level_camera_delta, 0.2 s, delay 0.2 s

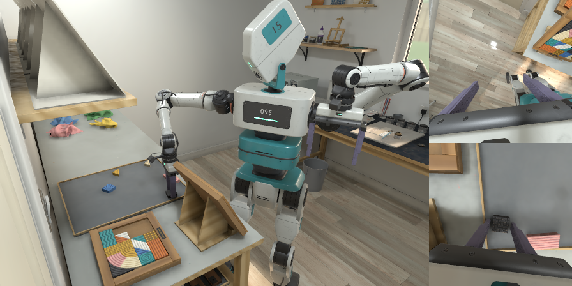R -200 775 1166, 0 100 0, -40 0 92, 59. L 384 422 842, 0 100 0, -90 0 44, 128. Base. Camera 804, 0 41 91, 100 -1 0

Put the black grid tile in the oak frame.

R500500500500500500477 B500500500
